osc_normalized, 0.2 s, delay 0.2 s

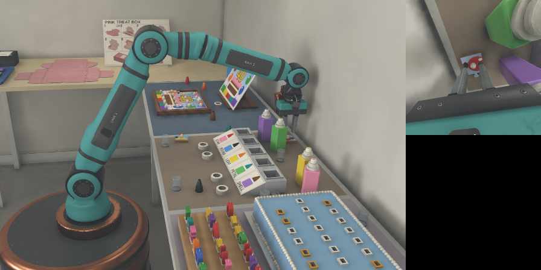R 846 -181 49, 0 0 -100, -99 16 0, 27. Base. Camera -8 -1494 710, 32 85 -41, 94 -34 2

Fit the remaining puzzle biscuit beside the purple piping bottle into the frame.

[0.003, -0.001, -0.036, 0.000, 0.000, 0.000, 0.51, 0.000, 0.000, 0.000]
